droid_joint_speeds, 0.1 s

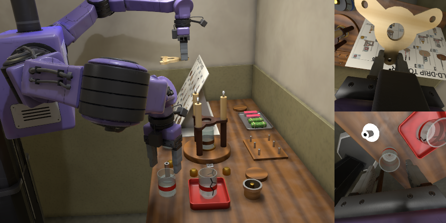R joints 102 66 59 135 54 86 3, 350 -214 108, 0 0 -100, 67 -74 0, 68. L joints 127 34 49 75 93 100 -21, 591 255 313, 0 0 -100, 31 95 0, 29. Torso joints 754. Camera 173 -906 541, 25 90 -36, 95 -29 -7

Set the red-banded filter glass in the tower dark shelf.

[-0.18, -0.09, -0.08, -0.12, -0.12, -0.21, 0.13, 0.27, 0.00, 0.00, 0.00, -0.01, 0.00, 0.00, 0.00, 0.84, 0.000]
